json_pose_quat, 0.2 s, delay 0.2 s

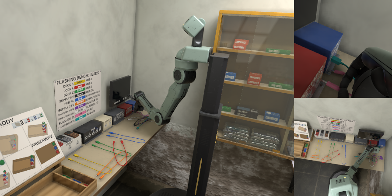R 572 -411 30, 28 -2 -96, -9 -100 -1, 0, tips 22 46 129, 25 63 131, 8 53 82, -14 50 73. Base. Camera -184 1369 817, 33 -89 -31, -93 -37 7
{"arm": {"position": [0.572, -0.411, 0.030], "rotation": [0.003, 0.989, -0.044, 0.143], "gripper": 0.000, "thumb": [0.022, 0.046, 0.129], "index": [0.025, 0.063, 0.131], "middle": [0.008, 0.053, 0.082], "ring": [-0.014, 0.050, 0.073]}, "base": [0.000, 0.000, 0.000]}

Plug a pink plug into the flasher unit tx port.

{"arm": {"position": [0.573, -0.411, 0.033], "rotation": [0.003, 0.990, -0.034, 0.135], "thumb": [0.022, 0.049, 0.128], "index": [0.025, 0.060, 0.130], "middle": [0.008, 0.053, 0.081]}}
